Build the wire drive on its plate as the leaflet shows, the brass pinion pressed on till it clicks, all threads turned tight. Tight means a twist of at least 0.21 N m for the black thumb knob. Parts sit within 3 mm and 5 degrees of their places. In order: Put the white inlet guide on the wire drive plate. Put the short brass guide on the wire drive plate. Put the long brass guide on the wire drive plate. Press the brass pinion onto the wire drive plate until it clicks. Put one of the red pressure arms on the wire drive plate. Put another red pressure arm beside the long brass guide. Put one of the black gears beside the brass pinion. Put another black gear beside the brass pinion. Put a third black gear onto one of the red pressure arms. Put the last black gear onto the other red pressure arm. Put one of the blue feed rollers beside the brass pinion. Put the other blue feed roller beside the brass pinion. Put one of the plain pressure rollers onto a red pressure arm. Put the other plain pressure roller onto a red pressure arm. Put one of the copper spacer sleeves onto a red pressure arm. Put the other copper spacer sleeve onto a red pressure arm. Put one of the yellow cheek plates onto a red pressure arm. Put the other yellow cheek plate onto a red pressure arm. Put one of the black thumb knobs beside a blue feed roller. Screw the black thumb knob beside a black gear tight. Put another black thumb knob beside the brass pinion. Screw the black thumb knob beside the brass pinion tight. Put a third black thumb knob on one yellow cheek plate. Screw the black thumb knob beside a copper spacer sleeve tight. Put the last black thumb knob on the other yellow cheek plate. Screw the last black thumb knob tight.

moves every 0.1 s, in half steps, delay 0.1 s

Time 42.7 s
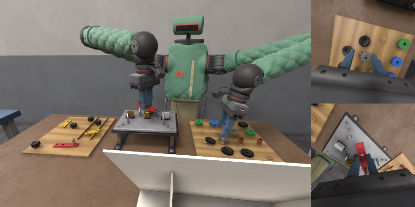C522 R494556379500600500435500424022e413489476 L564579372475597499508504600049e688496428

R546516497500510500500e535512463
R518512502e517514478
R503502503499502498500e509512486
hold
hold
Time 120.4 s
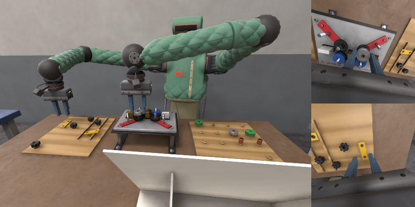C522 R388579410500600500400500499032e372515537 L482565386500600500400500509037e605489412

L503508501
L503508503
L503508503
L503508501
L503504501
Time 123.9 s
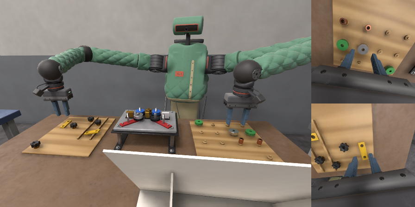C522 R388579410500600500400500499032e372515537 L584579386500600500400500509048e699501434

hold
L503520501
L503542501
L503548501
L503538501
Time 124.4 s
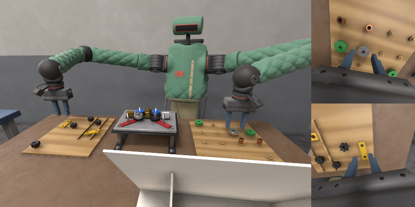C522 R388579410500600500400500499032e372515536 L584586386500600500400500509048e699504432

L503522501
hold
hold
L503496501500500500460
L503498501500500500460
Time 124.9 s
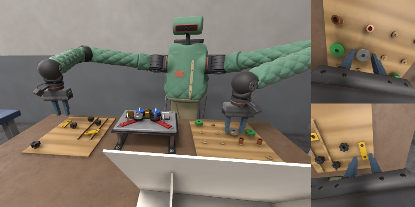C522 R388579410500600500400500499032e372515537 L584589386501600500400501509048e699505432

L501498502500500500460
L501498502500500500460
L503498501501500502490
L503498501499500503490
L503498501498500501490
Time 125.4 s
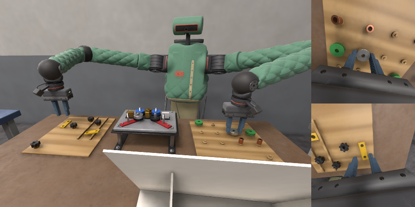C522 R388579410500600500400500499032e372515537 L584589386500600500400500509037e699506432

hold
hold
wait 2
L503472501e490486497
L501446502
L493424503
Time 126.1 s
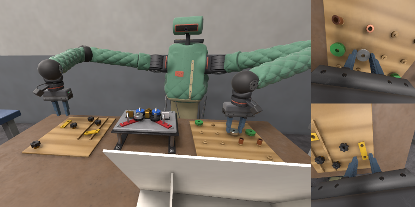C522 R388579410500600500400500499032e372515537 L584588386500600500400500509037e699504432

L482418503
L454422499e451462480
L426432499e424458465
L405442499e408462457
L397454500e400470454
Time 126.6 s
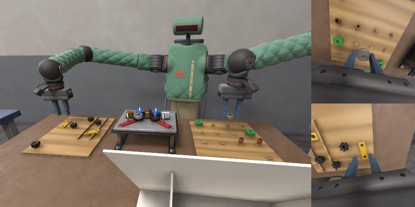C522 R388579410500600500400500499032e372515537 L571566386500600500400500509037e686492428

L392464499e394476454
L388468499e388478456
L390474498e387484459
L386476500e384488462
L386480500e381494465
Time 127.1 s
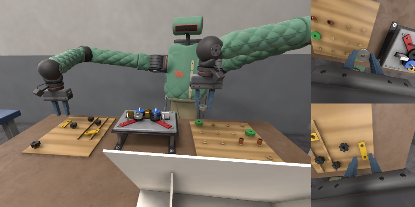C522 R388579410500600500400500499032e372515537 L541558385501600500400501509037e659485419

L384484500e376498469
L390488498e383502475
L392494499e382508478
L399500499e385514481
L414508500e402520485
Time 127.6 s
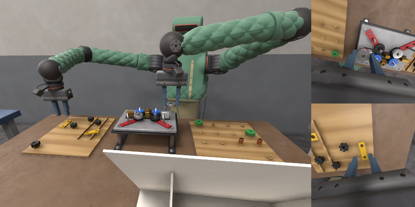C522 R388579410500600500400500499032e372515537 L512556384501600500400501509037e635483414

L449522501e432526486
L484532502e467528487
L503522501e481522490
hold
hold
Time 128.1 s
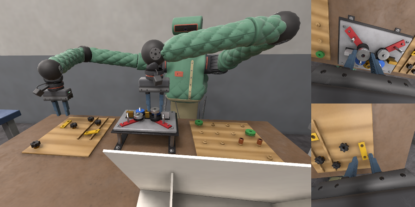C522 R388579410500600500400500499032e372514537 L499562384500600500400500509037e622486412

hold
hold
L503500501
L504504500
L504506500
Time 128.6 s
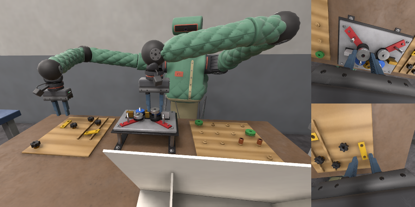C522 R387579410500600500400500499032e372515537 L499563384500600500400500509037e622487412

L503508501
L501508502
L501508504
L503508503
L503508501
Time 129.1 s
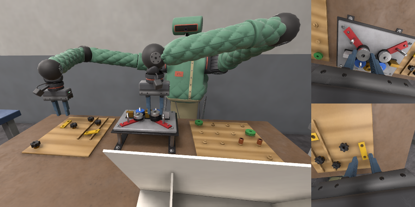C522 R388579410500600500400500499032e372515537 L499565384500600500400500509037e622488412

L503508501
L503508503
L503506503
L501502502
hold
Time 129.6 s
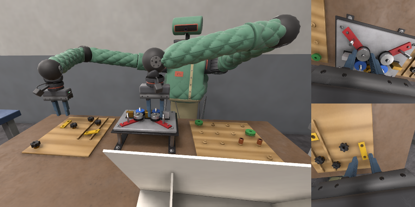C522 R388579410500600500400500499032e372515537 L500569384500600500400500509037e622489411

L503498501
hold
hold
L503498503500500500510
L503498503500500500507
hold
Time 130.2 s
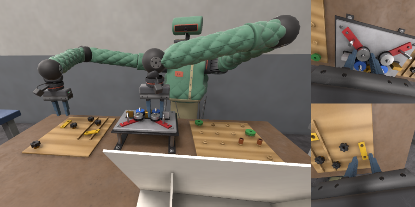C522 R388579410500600500400500499032e372515537 L500569384500600500400500509046e622489411

hold
L503494501
L503474501
L503450501500500500482
L521440498
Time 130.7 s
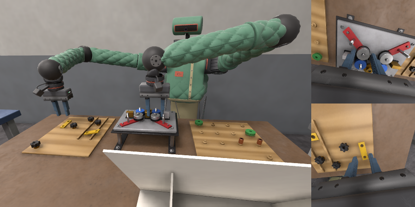C522 R388579410500600500400500499032e372515537 L500564384500600500400500509026e622487412

L549448494
L581466487500502500500
L605486482500506500500e578504506
L620500478500506500500
L623504479500504500500
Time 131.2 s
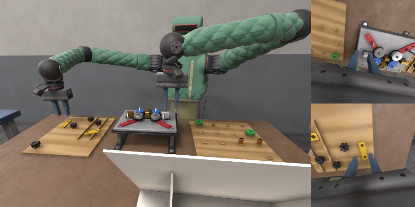C522 R388579410500600500400500499032e372515537 L522557380500600500401500512026e643485415

L623510479502504499500
L621512480502506499500e589526514
L621516480500506500500e587526519
L623520479500504500500e588532521
L621530480500504500500e582538522
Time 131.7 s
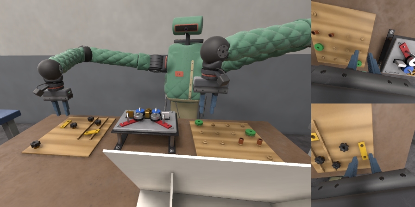C522 R388579410500600500400500499032e372515537 L551561375500600500401500517026e666489420

L619534479500506500500e575538522
L609544483500506500500e566540521
L601554484499504498500
L569554490499504498500
L541552495
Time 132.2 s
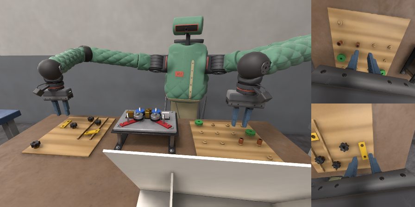C522 R388579411500600500400500499032e372515537 L581575369500600500402500521026e692501429

L514532499
hold
hold
hold
L503518503
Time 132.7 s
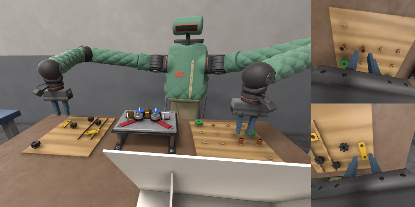C522 R388579410500600500400500499032e372515537 L583579369500600500402500522026e693503429

L503538501
L503542501
L503532501e483514485
L501518502e485504489
Le487506490
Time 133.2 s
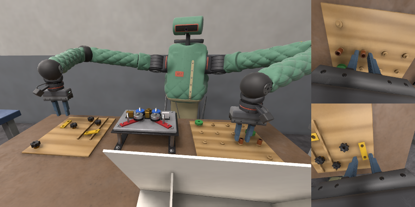C522 R388579410500600500400500499032e372515537 L583588369500600500402500521026e692506427

hold
L503496503500500500474
hold
L503498501
hold
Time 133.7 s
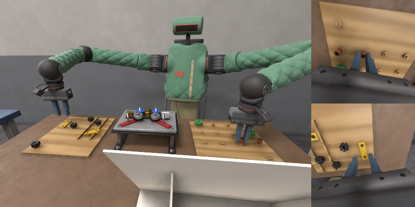C522 R388579410500600500400500499032e372515537 L583588369500600500402500522015e692506427

hold
hold
L503470501
L501442502
L491422504e481472497
L474416504e468466491
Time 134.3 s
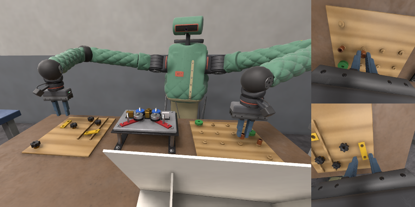C522 R388579410500600500400500499032e372515537 L582580369500600500402500521015e693504428

L440424506e444466477
L413438509e420468465
L392450510e404470458
L386458511e398474459
L383464514e390478460
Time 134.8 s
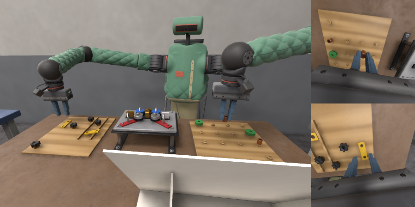C522 R387579410500600500400500499032e372515537 L561563370501600500402501522014e678494423

L381470515e386486461
L378474513e381488465
L378478512e378490469
L378480513e378496473
L378482513e375500478
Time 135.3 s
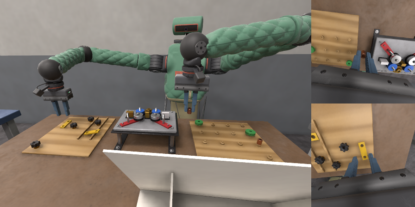C522 R388579410500600500400500499032e372515537 L524556374501600500402501521014e644486414

L378486513e372506482
L378488513e372508486
L380492513e372512492
L380492513e370516497
L387496512e373522500
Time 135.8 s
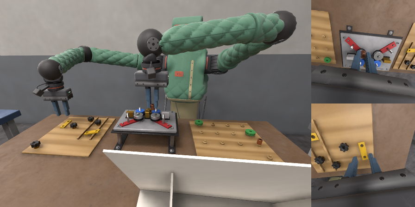C522 R388579410500600500400500499032e372514537 L494554377501600500402501522014e619486412

L397500511e383526503
L426512508e409530504
L457518506e438528501
L484510504
hold
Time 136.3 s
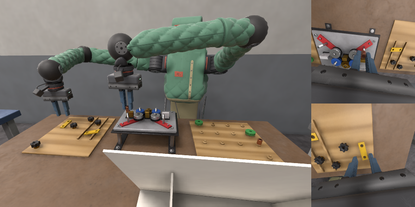C522 R388579410500600500400500499032e372515536 L473557379501600500402501521014e596489414

hold
L503498501
hold
L501502504
L504506505
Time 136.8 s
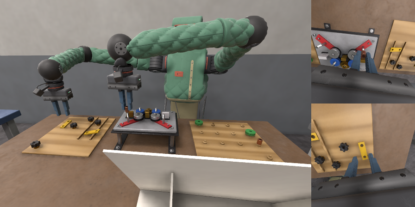C522 R387579410500600500400500499032e372514537 L473558379500600500402500522014e595489414

L505508502
L503508501
L503508501
L503508503
L503508503
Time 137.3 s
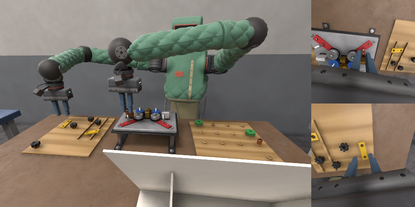C522 R388579410500600500400500499032e372514537 L473560379501600500402501522014e595490413

L503508501
L503508501
L503508501
L503508503
L501506504
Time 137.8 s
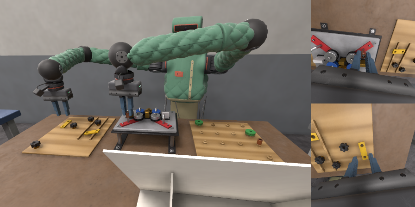C522 R388579410500600500400500499032e372514537 L473564379500600500402500522014e595492412

L503508503
L503508501
L503508501
L503506503
L503508503
